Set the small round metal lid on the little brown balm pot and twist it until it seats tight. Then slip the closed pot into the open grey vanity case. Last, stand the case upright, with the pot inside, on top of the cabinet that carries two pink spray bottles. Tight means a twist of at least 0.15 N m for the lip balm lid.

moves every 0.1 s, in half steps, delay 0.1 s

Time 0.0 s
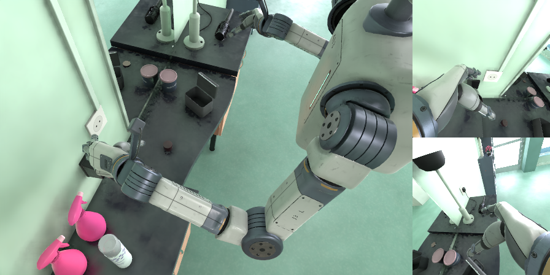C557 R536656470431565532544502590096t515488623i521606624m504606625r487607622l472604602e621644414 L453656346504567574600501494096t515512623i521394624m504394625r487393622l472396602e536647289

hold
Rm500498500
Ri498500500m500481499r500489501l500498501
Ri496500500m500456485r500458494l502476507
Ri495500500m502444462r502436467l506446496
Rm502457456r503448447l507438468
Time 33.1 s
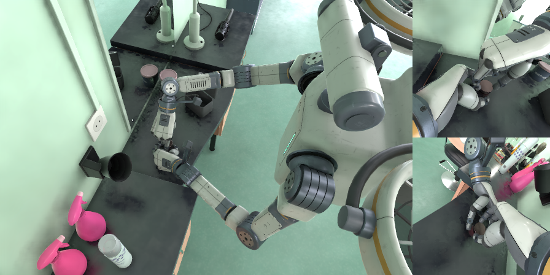C557 R477733395500600500476500403018t515524624i516570625m506544564r490541557l478541552e544678430 L477740393506559580600500493030t515476624i523431625m507431625r490457556l478458551e545703305

Rt491497500i508503500m500500503r500500503 Lt502489498m500505499
Rt484503500i515497500l501500502
Rt482508500i517492500m500500502r500500502
Rt487510500i511491500l500500501
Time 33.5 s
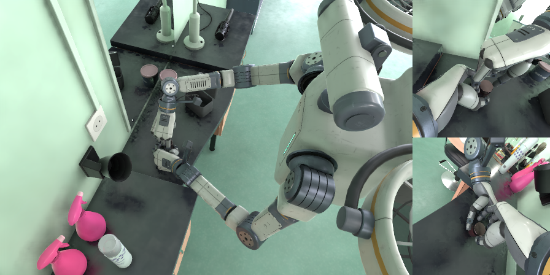C557 R477733395500600500476500403021t504522624i527572625m506543567r490540561l479540555e544678430 L477740393506559580600500493030t516476625i523431625m507431625r490457556l478458551e545703305

Rt497511500i502490499m500500501r500500501l500500501
Rt506513500i495488498m500500501r500500501
Rt511514499i492486497
Rt512509500i494492498m500500501l500500501
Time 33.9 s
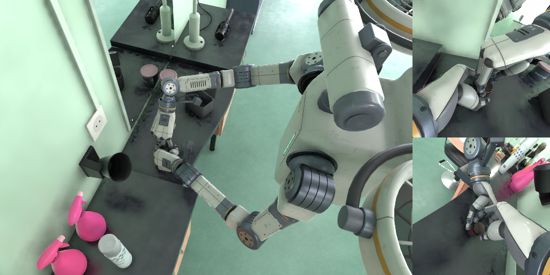C557 R477733395500600500476500403006t496531624i532561625m506543569r490540562l479540556e544678430 L477740393506559580600500493030t516477625i523432625m507432625r490457556l478458551e546703305

Rt513508500m500500501r500500501
Rt513507499i494493497
Rt514508498i493493497
Rt515509497i492493496 Li500504499
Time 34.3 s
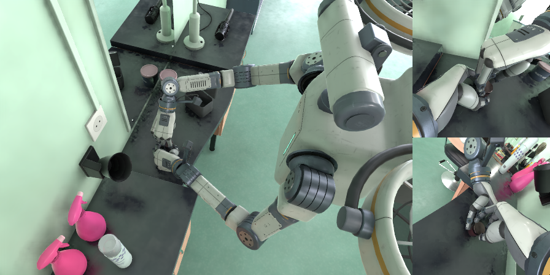C557 R477733395500600500476500403010t500528624i529564625m506543570r490540563l478540557e544678430 L477740393506559580600500493030t515477625i523432625m507432625r490457556l478458551e546703305

Rt516510497i491493497
Rt515511497i491491497
Rt513513497i492490497m500500501
Rt511514497
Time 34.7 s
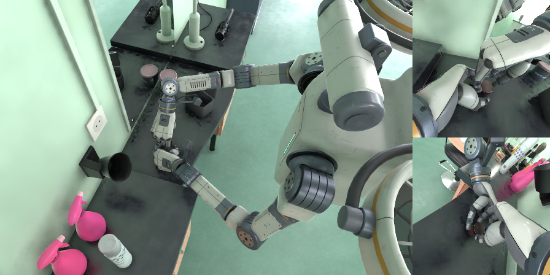C557 R477733395500600500477500403017t511524625i519569625m506543570r490540563l478540557e544678430 L477740393506559580600500493030t515477625i524432625m507431625r490457556l478458551e545703305

Rt504500500i496502500
Rt502496499i498505500
Ri499505500
Rt495497500i505503500
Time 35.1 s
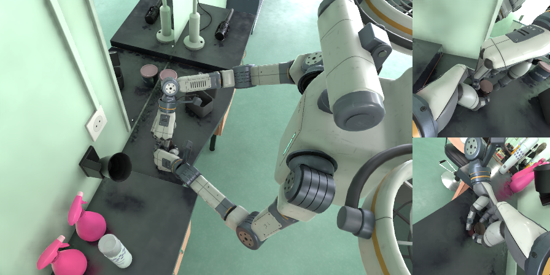C557 R477733395500600500477500403022t517521624i514573625m506543570r490540563l478540557e544678430 L477740393506559580600500493030t516476625i524431625m507431625r490457556l478458551e545703305

Rt486501500i513499500
Rt480506500i518493500
Rt482510500i516491500
Rt492511500i507490499
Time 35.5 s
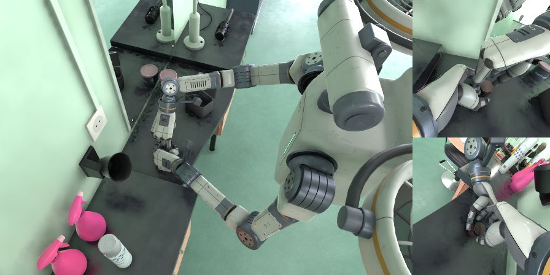C557 R477733395500600500476500403019t501523624i530571626m506543570r490540563l478540557e544678430 L477740393506559580600500493030t516476625i524431625m507431625r490457556l478458551e545703305

Rt503512500i499489498
R502502501t510514499i493486497
Rt513510500
Rt512507500i494493498
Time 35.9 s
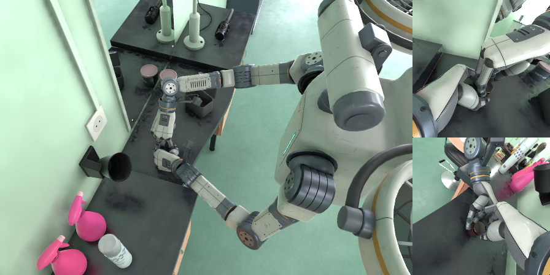C557 R477733395500600500476500403005t496532624i532561625m506543570r490540563l478540557e544678430 L477740393506559580600500493030t516477625i524432625m507432625r490457556l478458551e546703305

Rt513507500i494493498
Rt513508499i492494497
Rt514508498i491494497
Rt515509497i491493496
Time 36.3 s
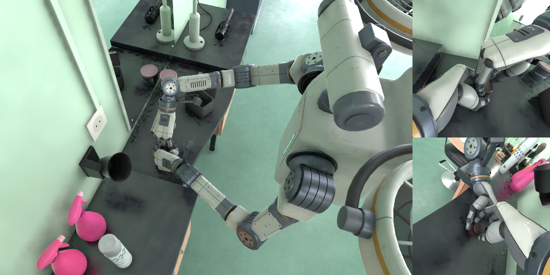C557 R477733395500600500477500403012t502527625i527565625m506543570r490540563l478540557e544678430 L477740393506559580600500493030t516477625i524432625m507432625r490457556l478458551e546703305

Rt516511497i492492497
Rt514512497i493490497
Rt512514496i494489497
Rt506500499i495501500
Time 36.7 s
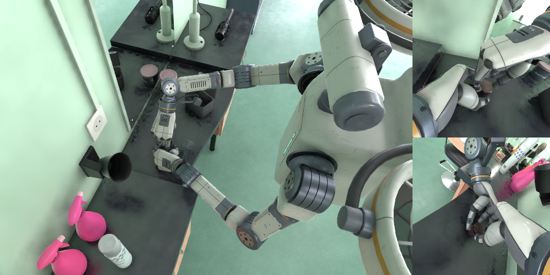C557 R478733395500600499477500403017t512524625i518569625m506543570r490540563l478540557e544678430 L477740393506559580600500493030t516477625i524432625m507432625r490457556l478458551e545703305

Rt504498499i498503500
Rt501495500i499505500
Rt497496500i502504500
Rt489499500i510501500
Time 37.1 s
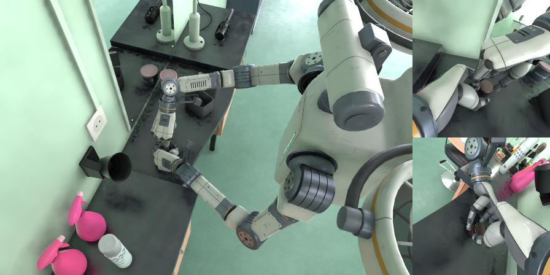C557 R478733395500600500477500403022t517521624i514573625m506543570r490540563l478540557e544678430 L477740393506559580600500493030t516476625i524431625m507431625r490457556l478458551e545703305

Rt482505500i517495500 Lt500489497m499505498
Rt481509500i518491500
Rt488510500i511491500
Rt499511500i502490499
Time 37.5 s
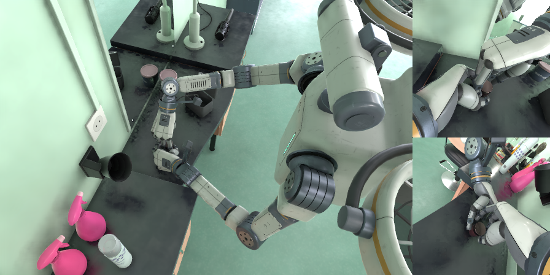C557 R478733395500600500476500403016t497525624i533568625m506543570r490540563l478540557e544678430 L477740393506559580600500493030t516476624i524431625m506432625r490457556l478458551e545703305

Rt508513500i495487498
Rt511514499i492486496
Rt511508500i494492498
Rt512507499i494493497
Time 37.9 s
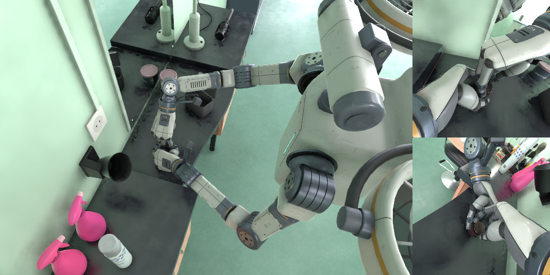C557 R477733395500600500476500403005t497532624i532561625m506543570r490540563l478540557e544678430 L477740393506559580600500493030t515477624i524432625m506432625r490457556l478458551e546703305

Rt513507499i493493497
Rt514508498i492493496
Rt514509498i491493497
Rt515510497i491492497
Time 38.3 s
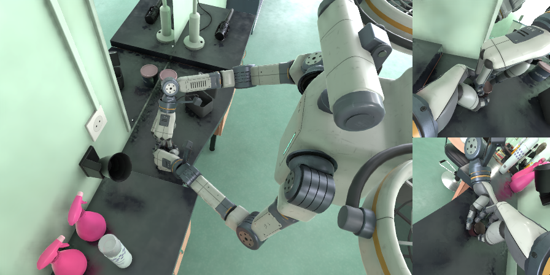C557 R478733395500600500477500403013t503527624i526566625m506543570r490540563l478540557e544678430 L477740393506559580600500493030t515477624i524432625m506432625r490457556l478458551e545703305

Rt515511497i492491497
Rt513513497i493489497
Rt510514496
Rt504499500i497502500
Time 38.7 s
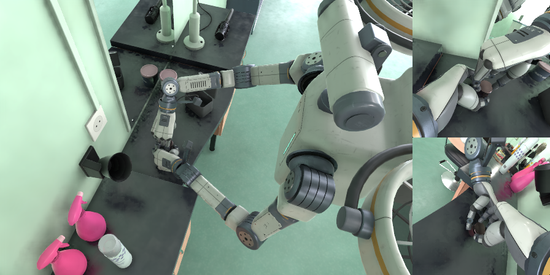C557 R478733395500600499477500403017t514524625i516570625m506543570r490540563l478540557e544678430 L477740393506559580600500493030t515477624i524432625m506432625r490457556l478458551e545703305

Rt502495500i499505500
Rt499495500
Rt493497500i507502500
R500502500t484502500i514497500
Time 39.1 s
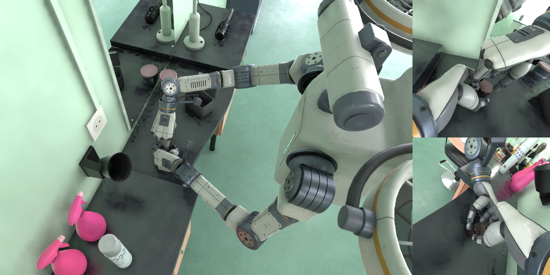C557 R478733395500600500476500403024t515520625i516574625m506543570r490540563l478540557e544678430 L477740393506559580600500493030t515477624i524432625m506432625r490457556l478458551e545703305

Rt480508500i519492500
Rt484510500i514491500
Rt495511499i506490499
Rt505512499i497489498
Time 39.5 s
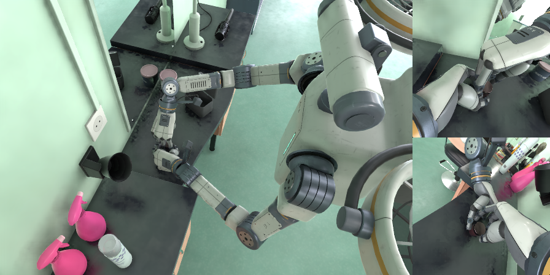C557 R477733395500600500476500403013t495527625i534567626m506543570r490540563l478540557e544678430 L477740393506559580600500493030t515477624i524432625m506432625r490457556l478458551e545703305

Rt510514499i492486497
Rt512509500i493490497
R500500500
Rt513507499i494493497
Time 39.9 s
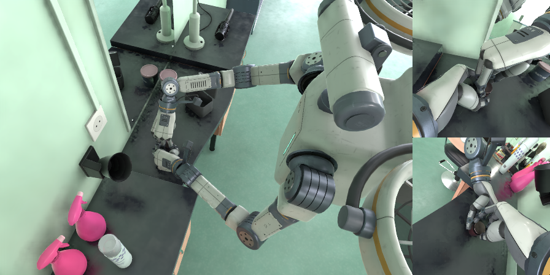C557 R477733395500600500476500403006t498531624i531561625m506543570r490540563l478540557e544678430 L477740393506559580600500493030t515477624i524432625m506432625r490457556l478458551e546703305

Rt513507499i492493497
Rt514508498i491493497
Rt515509497i491492496
Rt515511497i492491497
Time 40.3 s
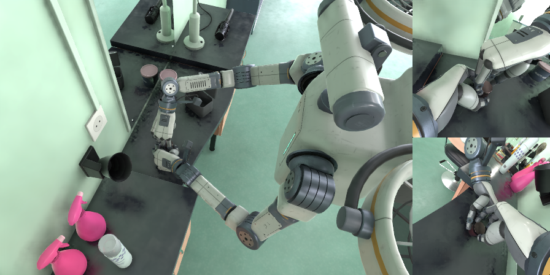C557 R477733395500600500477500403013t504527625i526566625m506543570r490540563l478540557e544678430 L477740393506559580600500493030t515477624i524432625m506432625r490457556l478458551e545703305

Rt514512497i493489497
Ri494488497
Rt505499500i495501500
Rt502496499i497503499
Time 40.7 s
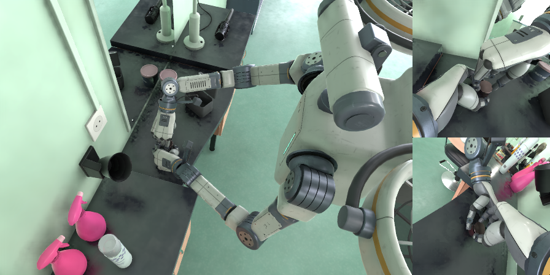C557 R477733395500600499477500403017t516525625i515570625m506543570r490540563l478540557e544678430 L477740393506559580600500493030t515477624i524432625m506432625r490457556l478458551e545703305

Rt501495499i499504499
Rt496496500i504503500
Rt488500500i512500500
Rt481506500i518495500
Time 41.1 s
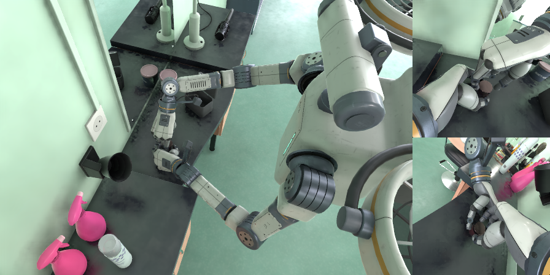C557 R477733395500600500476500403024t515520624i516574625m506543570r490540563l478540557e544678430 L477740393506559580600500493030t515476624i524432625m506432625r490457556l478458551e545703305

Rt481510500i517491500
Rt490510500i509490500
Rt501512500i500489499
Rt509513499i494487497
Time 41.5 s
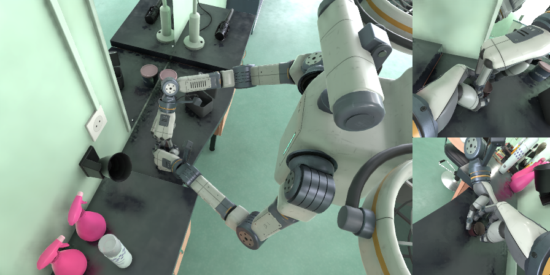C557 R477733395500600500476500403009t496530624i534564625m506543570r490540563l478540557e544678430 L477740393506559580600500493030t515477624i524432625m506432625r490457556l478458551e546703305

Rt510513499i492487497
R501502498t511507500i494492498
Rt512507500
Ri494493497
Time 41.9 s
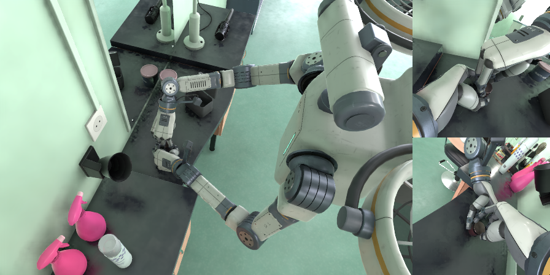C557 R477733395500600500476500403006t498531624i531561625m506543570r490540563l478540557e544678430 L477740393506559580600500493030t515477624i524432625m506432625r490457556l478458551e546703305

Rt512508499i493493497
Rt513508498i493493497
Rt514509498i493493497
Ri493492497
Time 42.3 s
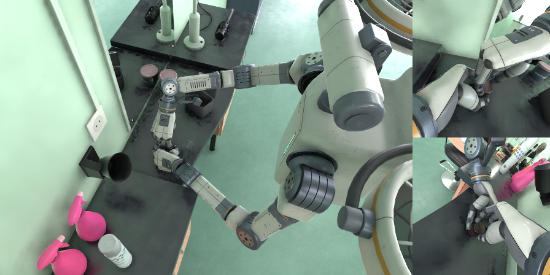C557 R477733395500600500477500403011t501528624i527565625m506543570r490540563l478540557e544678430 L477740393506559580600500493030t514476624i524432625m506431625r490457556l478458551e545703305

Rt513511498 Lt503489498m500505498
Ri495491497
Rt503497500i499504500
Rt500495500i500506500
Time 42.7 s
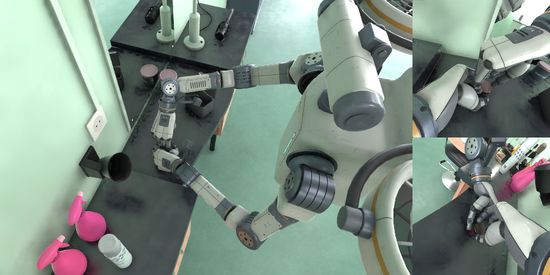C557 R478733395500600500477500403015t509525625i522568625m506543570r490540563l478540557e544678430 L477740393506559580600500493029t515475624i524431625m506430625r490457556l478458551e545703305

R499502502500500500500t497496500i503505500
Rt493499500i506501500
Rt490504500i510496500
Rt488507500i511493500
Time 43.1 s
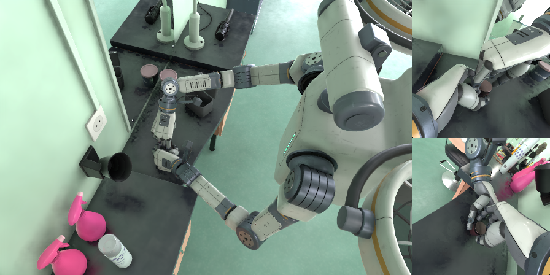C557 R478734395500600500477500403021t504522625i526572625m506543570r490540563l478540557e544678430 L477740393506559580600500493029t516475624i524431625m506431625r490457556l478458551e545703305

Rt493508500i507493500 Lt500491498i499506499m500506498
Rt500509500i501491499
Rt507512500i494488498
Rt511513499i492486497
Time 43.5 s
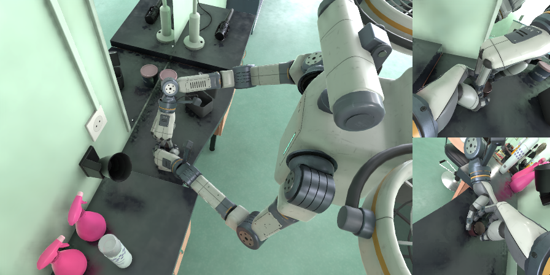C557 R477733395500600499477499403008t496530625i535564625m506543570r490540563l478540557e543678430 L477740393506559580600500493029t516477624i523432625m506432625r490457556l478458551e546703305

Rt511508500i493491498
hold
Rt510507500
Rt510508500i495492497
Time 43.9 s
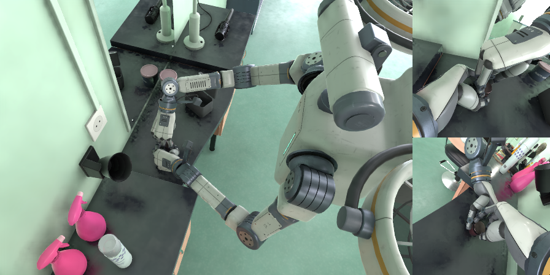C557 R477733395500600499477500403007t499531625i531562626m506543570r490540563l478540557e544678430 L477740393506559580600500493029t515477624i523433625m506432625r490457556l478458551e546703305

Rt511508499
Ri495492497
Ri494492497
Rt511508499
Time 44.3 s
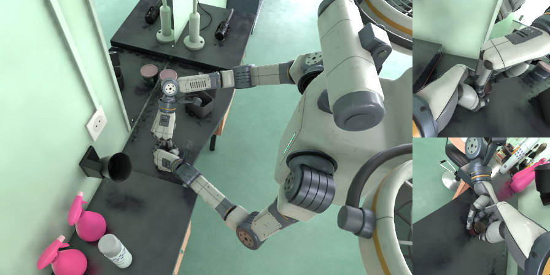C557 R478734395500600499477500403008t500531624i530564625m506543570r490540563l478540557e543678430 L477740393506559580600500493029t514477624i523433625m507431625r490457556l478458551e545703305

hold
Rt501498500i501501500
Rt498496500i503504500 Lt503490498i499504499
hold
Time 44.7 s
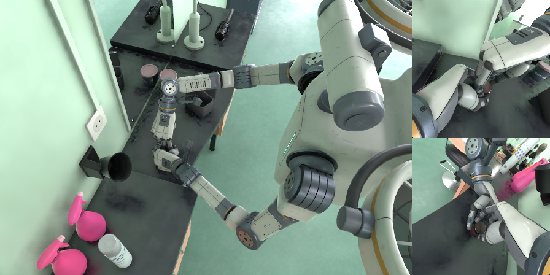C557 R478734395500600499477500403011t501528624i529565625m506543570r490540563l478540557e543678430 L477740393506559580600500493029t515476624i523432625m506431625r490457556l478458551e545703305

Rt496498500i503502500
Rt496501500i503499500
Rt496503500i504497500
Rt497504500
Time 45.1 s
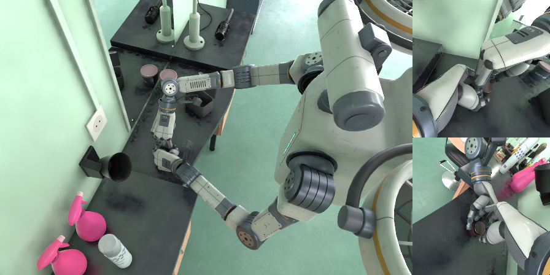C557 R477733395500600499477500403013t495527624i534567625m506543570r490540563l478540557e544678430 L477740393506559580600500493029t516476624i523432625m506431625r490457556l478458551e545703305

Rt501506500i500495499
Rt506509500i496491498
Rt510512499i492487497
Rt512508500i493490498
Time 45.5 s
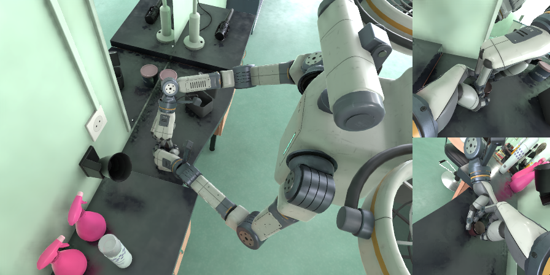C557 R477733395500600500477500403005t496533624i533562625m506543570r490540563l478540557e543678430 L477740393506559580600500493029t516477624i523432625m506432624r490457556l478458551e546703305

Lt499489498i500504499m500504499
hold
hold
Ri495491497
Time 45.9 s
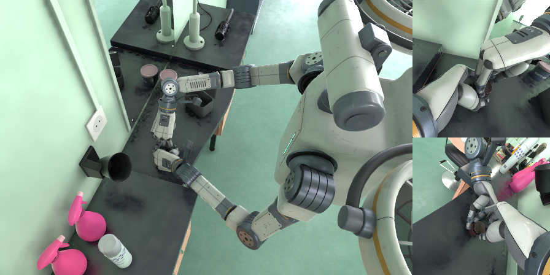C557 R477733395500600499477500403006t499532624i532562625m506543570r490540563l478540557e544678430 L477740393506559580600500493029t514477624i523433625m507431625r490457556l478458551e546703305

Rt510507500
hold
hold
Ri495492497 Lt503489498
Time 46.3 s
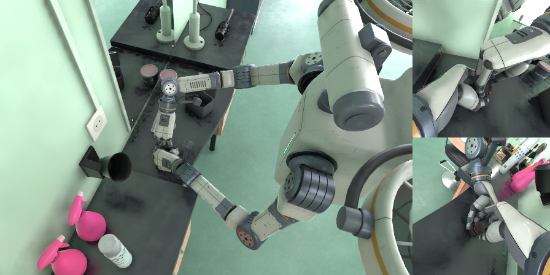C557 R477734395500600499477500403007t499531624i531562625m506543570r490540563l478540557e543678430 L477740393506559580600500493029t514477624i524433625m507431625r490457556l478458551e545703305

Rt508511499i495490497
Rt504506499i497495498
Rt499500500i502501500
Rt497496500i503504500
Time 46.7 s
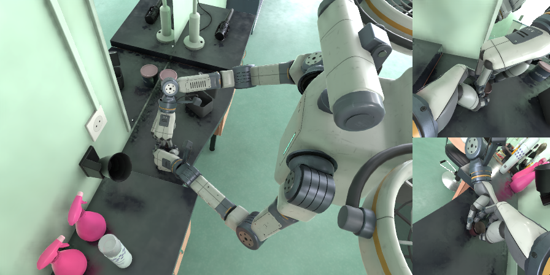C557 R477734395500600500477500403007t498531624i531563625m506543570r490540563l478540557e543678430 L477740393506559580600500493029t515476624i524432625m507431625r490457556l478458551e545703305

Rt501494500i501506500
Rt507492500i494509500
Rt514492500i487509500
Rt516493500i485506500
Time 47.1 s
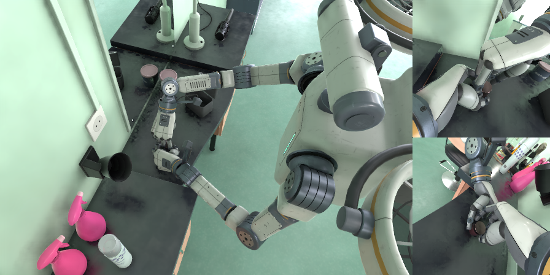C557 R477734395500600499477500403017t501525624i529570625m506543570r490540563l478540557e544678430 L477740393506559580600500493029t516476624i524432625m507431625r490457556l478458551e545703305

Rt498501500i501499500
Rt503499500i497500500m500500503r500500502l500500501
Rt504499500i496501500m500500504l501499503
Rt508496500r500500502 Lt500489498
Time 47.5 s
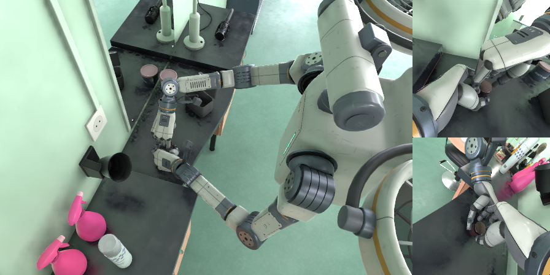C557 R477734395500600500477500403022t511521624i519574625m506543573r490540564l479540558e544678430 L477740393506559580600500493029t516476624i524432625m507431625r490457556l478458551e545703305

Rt504495500i496504500r500500502l500500501 Lt500483496i499508498m499508497
Rl500500501 Lt501481495i499509498m499509497
Ri499502500
hold
hold
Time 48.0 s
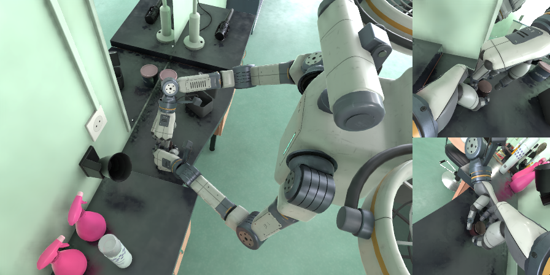C557 R477734395500600500477500403029t514516624i515577625m506543574r490540566l479539560e544678430 L477740393506559580600500493028t516476624i524432625m506431625r490457556l478458551e545703305

R497500497t501506500i500496500
R496500494
Ri500496500
Rt500505500i500496500
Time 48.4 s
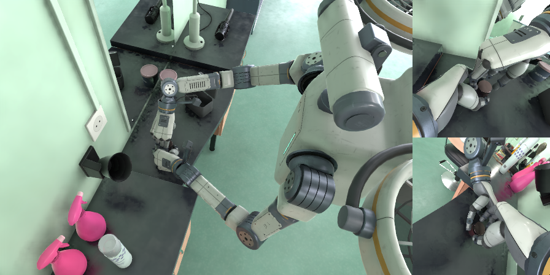C557 R477734394500600499477500403023t515521624i515574625m506543574r490540566l479539560e543678429 L477740393506559580600500493028t516475624i524432625m506431625r490457556l478458551e545703305

Rt500504500i500496500
Rt500504500i500496500
Rt500503499
Rt500512497i501489498m500500498r500500498l500500498
Rt501520494i502481495m500500497r500500497
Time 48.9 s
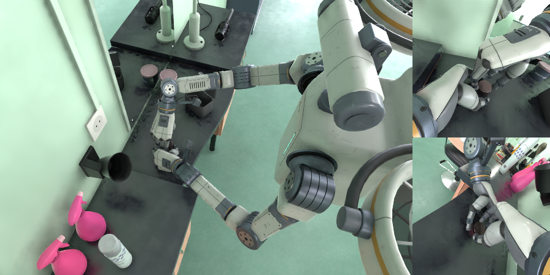C557 R477734394500600500477500403019t515523625i515571625m506543574r490540566l479539560e543678429 L477740393506559580600500493028t516475624i524432625m506431625r490457556l478458551e545703305

Rt502523493i503478493m500500497l501500497
Rt502523493i503477493m500500497r500500497l501501497
Rm500500497r500500497 Lt500482495
Rm500500497l500500498
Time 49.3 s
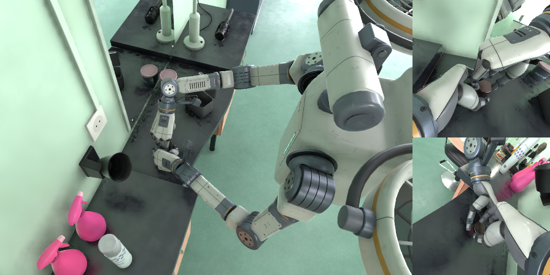C557 R477734394500600500477500403016t515525624i515570625m507543570r491540562l479540556e543678429 L477740393506559580600500493028t516475624i524432625m506431625r490457556l478458551e545703305

Rm500500497r500500497l500500498
hold
Rm500500497r500500497l500501498
hold
Rm500500497r499501498l500501498
R500498500500502500500
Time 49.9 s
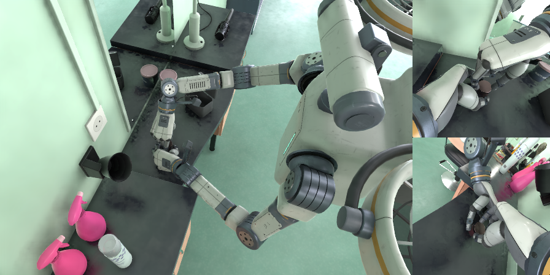C557 R477734394500600500477500403016t515525624i514570625m507543566r491540558l479540553e543678429 L477740393506559580600500493028t515475624i524432625m506431625r490457556l478458551e545703305

R500498500500510500500
R500500500500518500500t501523493m500501499r500501499l500501499
R500500500500522500500
R498500499499524502500
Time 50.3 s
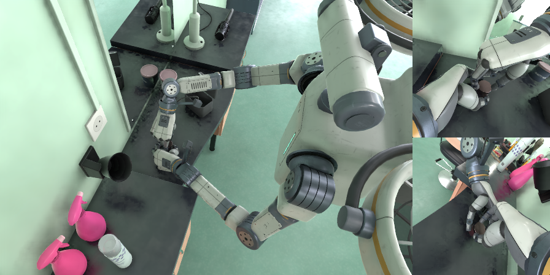C557 R477734394501600500470500405017t515525624i514570625m507544564r490541557l478541552e545679430 L477740393506559580600500493028t515475624i524432625m506431625r490457556l478458551e545703305

R500500500499524502500m500501499r500501499
R500498500500524500500
R498500499500524500500 Lt502482496i499511497m500512496
R498500499500524500500t506522494r500501499 Lt502479494i498512496m500513495
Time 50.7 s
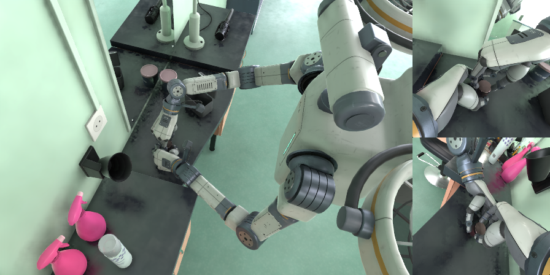C557 R477734394500600499454500411017t511525624i515570625m507545563r490542556l478542551e549681432 L477740393506559580600500492028t514474624i524432626m506430625r490457556l478458551e545703305

R500498500500524500500 Lt503477494i498514496m500515495
R499498502499522502500t508522494 Lt503476493
R499500502499516502500 Lt504476493i498514496
R497500501502512501500 Lm499516494
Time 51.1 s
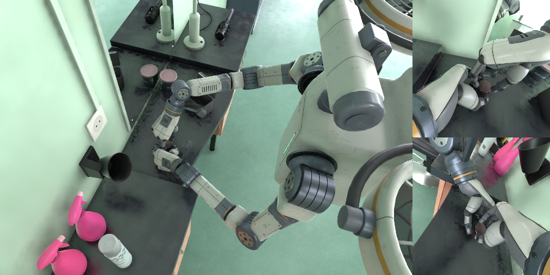C557 R477733394500600499440499420017t511525624i515569625m507545562r490543556l478542551e552683434 L477740393506559580600500492028t514474624i524432625m507430626r490457556l478458551e545703305

R498498499502510501500
R500500500500510500500t508523493i503479494
R500500500500498500500 L500500500500500500500
hold
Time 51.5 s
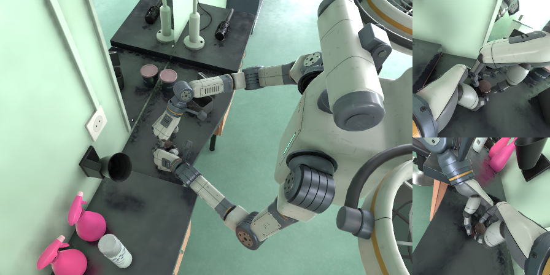C557 R477734394500600499434500425017t512525624i516569625m507545562r490543556l478542551e554684434 L477740393506559580600500492028t514474624i524432626m507430626r490457556l478458551e545703305

hold
R500500500 Lt505476493
Rt508523493
R500500500500504500500
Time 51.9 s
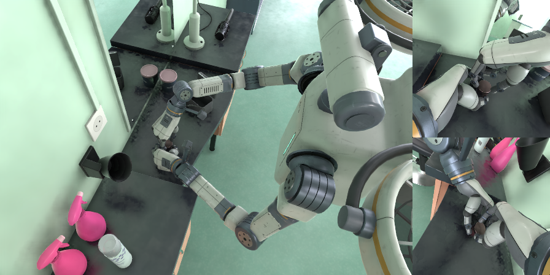C557 R477734394500600500436500423017t513525624i517569625m507545562r490543556l478542551e553683434 L477740393507559580600500492028t514474624i524432625m507430626r490457556l478458551e545703305

R500500500498512499500
R500500500498518499500
R500500500500518500500t509523493 Lt506476493
R499500502500516500500
